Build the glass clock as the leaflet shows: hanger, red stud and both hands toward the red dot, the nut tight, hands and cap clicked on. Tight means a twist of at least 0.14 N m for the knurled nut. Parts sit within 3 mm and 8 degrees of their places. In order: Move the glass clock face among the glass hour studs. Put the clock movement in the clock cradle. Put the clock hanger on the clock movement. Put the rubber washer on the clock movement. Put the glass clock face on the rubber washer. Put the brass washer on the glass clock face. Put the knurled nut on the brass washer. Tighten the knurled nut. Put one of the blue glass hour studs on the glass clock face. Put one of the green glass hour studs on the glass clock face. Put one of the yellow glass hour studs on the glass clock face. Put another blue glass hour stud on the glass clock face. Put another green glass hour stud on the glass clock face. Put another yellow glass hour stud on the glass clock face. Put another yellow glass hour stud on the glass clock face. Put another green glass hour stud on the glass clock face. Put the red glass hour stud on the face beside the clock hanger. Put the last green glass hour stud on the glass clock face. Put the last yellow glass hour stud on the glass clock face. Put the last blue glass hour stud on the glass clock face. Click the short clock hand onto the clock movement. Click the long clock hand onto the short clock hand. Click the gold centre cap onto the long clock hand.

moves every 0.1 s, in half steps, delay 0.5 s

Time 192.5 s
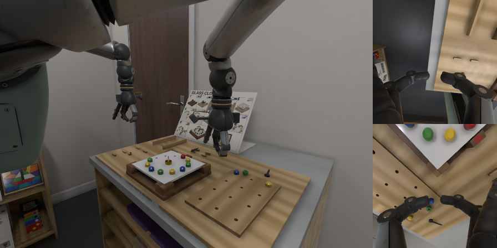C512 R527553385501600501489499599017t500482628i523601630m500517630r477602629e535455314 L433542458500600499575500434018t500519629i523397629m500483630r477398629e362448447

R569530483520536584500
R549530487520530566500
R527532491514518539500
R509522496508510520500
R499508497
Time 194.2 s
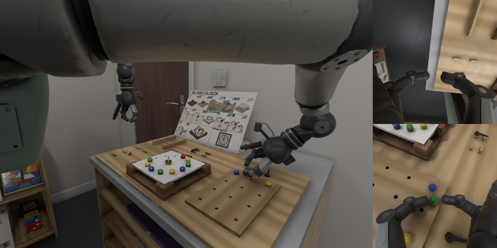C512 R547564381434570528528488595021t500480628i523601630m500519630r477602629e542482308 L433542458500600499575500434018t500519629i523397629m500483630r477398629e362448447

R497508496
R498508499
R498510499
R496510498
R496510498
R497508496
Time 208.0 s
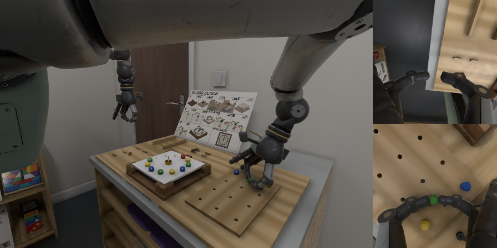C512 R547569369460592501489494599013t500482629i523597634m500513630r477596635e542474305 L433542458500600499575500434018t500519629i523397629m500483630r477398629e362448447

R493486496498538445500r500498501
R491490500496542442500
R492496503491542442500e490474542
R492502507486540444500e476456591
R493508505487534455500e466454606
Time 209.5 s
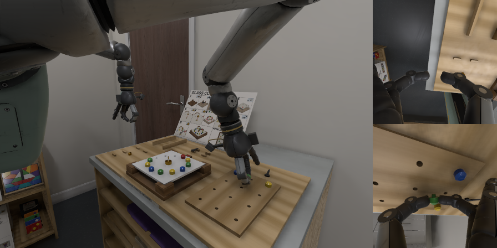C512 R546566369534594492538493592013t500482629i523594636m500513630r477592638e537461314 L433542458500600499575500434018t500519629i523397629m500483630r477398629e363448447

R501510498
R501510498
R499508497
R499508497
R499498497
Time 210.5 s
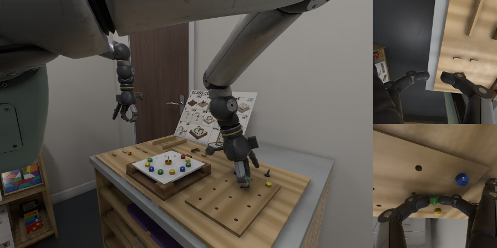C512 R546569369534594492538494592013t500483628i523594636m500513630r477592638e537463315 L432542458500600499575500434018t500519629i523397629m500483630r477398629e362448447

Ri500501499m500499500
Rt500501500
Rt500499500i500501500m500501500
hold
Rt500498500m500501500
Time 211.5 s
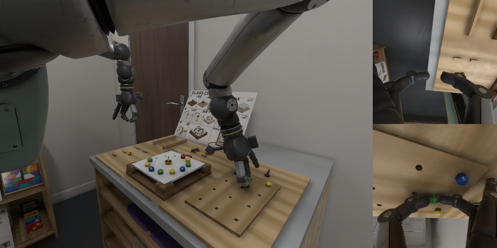C512 R546569369534594492538494592015t500482629i523593637m500515631r477592638e537463314 L433542458500600499575500434018t500519629i523397629m500483630r477398629e362448447

Ri500508494r500508494
Ri500504496m500501500r500506495
Ri500504496r500504497
Ri500503497
Ri500503498
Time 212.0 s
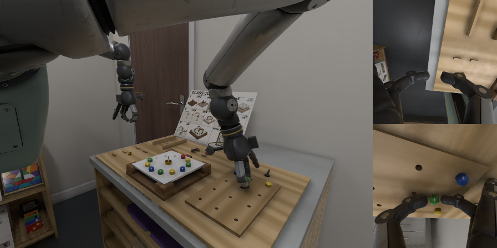C512 R546569369534594492538494592022t500479629i523595636m500518631r477594636e537463314 L433542458500600499575500434018t500519629i523397629m500483630r477398629e362448447

R499494497
R499482497
R499474497
R499482497
hold
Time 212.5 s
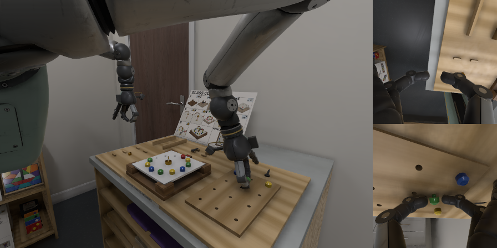C512 R546569369534594492538494592022t500479629i523601630m500519631r477603629e537463314 L433542458500600499575500434018t500519629i523397629m500483630r477398629e362448447

hold
R501490498505500512500
R502482496512500524500
R506480492520500544500
R506486492529498562500
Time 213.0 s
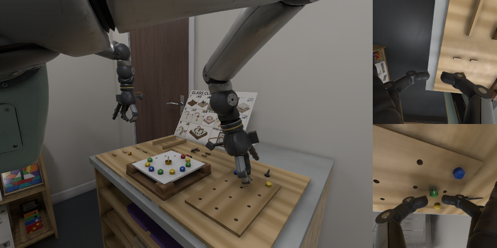C512 R546565369534594493538493592022t500479629i523603629m500519631r477602629e537461313 L433542458500600499575500434018t500519629i523397629m500483630r477398629e362448447

R508490493535498572500e520538394
R510496494536498574500
R509500496536498574500
R509506496535498572500
R506512496527498554500
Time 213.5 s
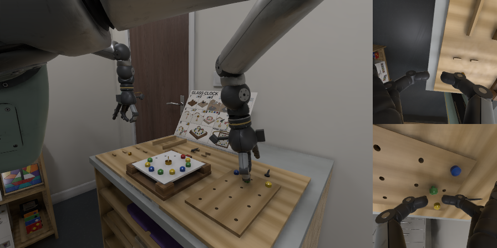C512 R546562369511599503539493592022t500479629i523603629m500519631r477602630e542464295 L432542458500600499575500434018t500519629i523397629m500483630r477398629e362448447

R502514496517500533500
R499510497508500515500
R496502498504500506500
hold
hold
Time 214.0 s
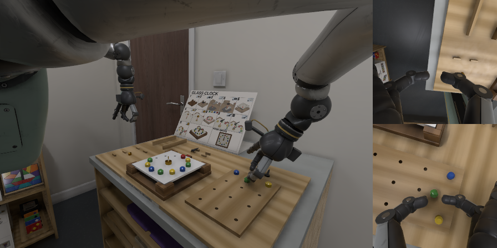C512 R548562369449580531542491590022t500479629i523603629m500519631r477602630e545477284 L433542458500600499575500434018t500519629i523397629m500483630r477398629e362448447

hold
hold
R495510502
R489518504499498497500
R490516502
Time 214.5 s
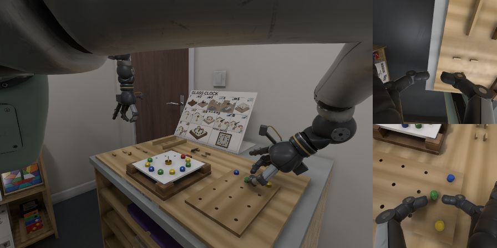C512 R547564369440572536543491590022t500479629i523603629m500519631r477602630e545480285 L433542458500600499575500434018t500519629i523397629m500483630r477398629e362448447

R495508502
hold
R496500498
hold
R498498499
Rt500502500m500498500
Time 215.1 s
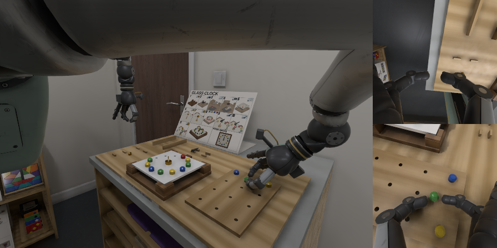C512 R546567369441573535542491590022t500479629i523603629m500519631r477602630e545482286 L433542458500600499575500434018t500519629i523397629m500483630r477398629e362448447

Rt500505500m500495500
Rm500495500
Rt500504500m500495500
Rt500503500m500495500
Rt500503500m500495500
Rt500499500m500499500
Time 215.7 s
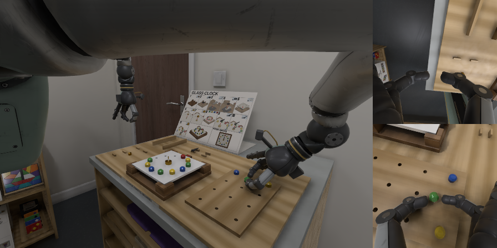C512 R546567370441573535542491590017t500482629i523603629m500516631r477602630e545482286 L433542458500600499575500434018t500519629i523397629m500483630r477398629e362448447

Rt500500499i500498501m500497498r500499501
Ri500496503m500497497r500497503
Rt500502499i500494505m500496498r500496504
Ri500495504r500496504
Rt500503499i500494504
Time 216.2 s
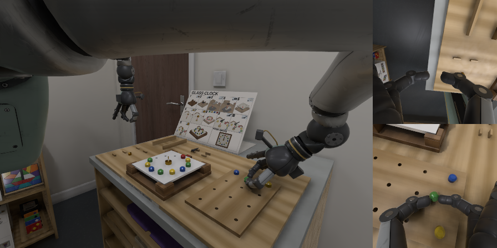C512 R546567370441573535542491590011t500484629i523603629m500513632r477602630e545482286 L433542458500600499575500434018t500519629i523397629m500483630r477398629e362448447

Ri500494504r500498502
Rm500496498r500498501
R498490499i500497503m500495498
R497478501i500496503r500498501
R489462504499500497500r500501499
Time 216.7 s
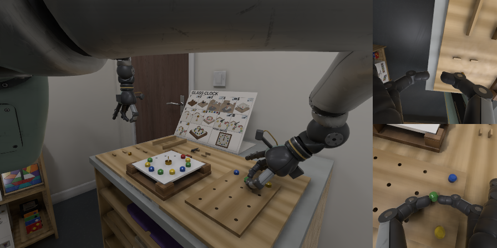C512 R546567370441573535542491590011t500483629i523595635m500512631r477597634e545482286 L433542458500600499575500434018t500519629i523397629m500483630r477398629e362448447

R477450511496498494500i500498501e498468499
R450446528490496484500i500498501e499460506
R424452544484496474500e496462525
R408464554482494469500e494462546
R404476557483494467500e491458567
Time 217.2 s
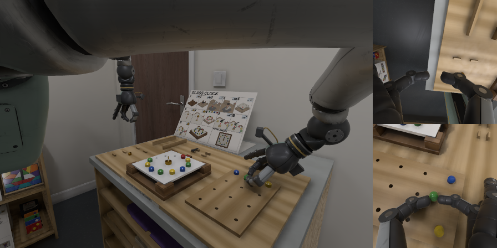C512 R545563370441573534542491590011t500484629i523589639m500512631r477590639e545480284 L433542458500600499575500434018t500519629i523397629m500483630r477398629e362448447

R399484559482494464500
R400488559482494464500
R399496559482494464500
R400502555484494465500
R404508552485496468500e430468639
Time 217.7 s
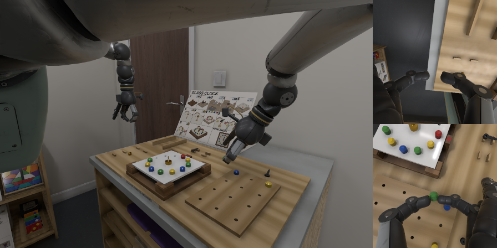C512 R526553381459588522536494593011t500484629i523587640m500512631r477590639e543469292 L433542458500600499575500434018t500519629i523397629m500483630r477398629e363448447

R409514551487496469500
R435522535491496478500
R464526518495498488500
R489518504498500495500
hold
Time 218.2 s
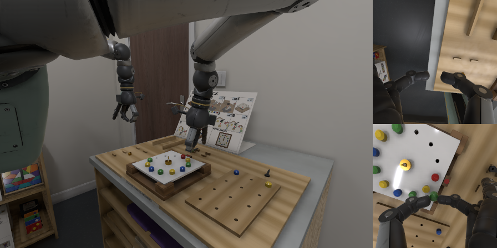C512 R500553397489599505531498595011t500484629i523587640m500512631r477590639e532459325 L433542458500600499575500434018t500519629i523397629m500483630r477398629e363448447

hold
hold
hold
R499500497
R501504498
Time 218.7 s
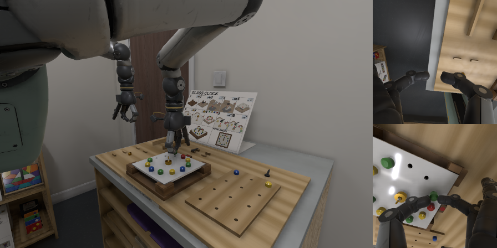C512 R491558402501600500529499596011t500484629i523587640m500512631r477590639e522460340 L433542458500600499575500434018t500519629i523397629m500483630r477398629e363448447

R501508498
R499510497
R499508497
hold
hold
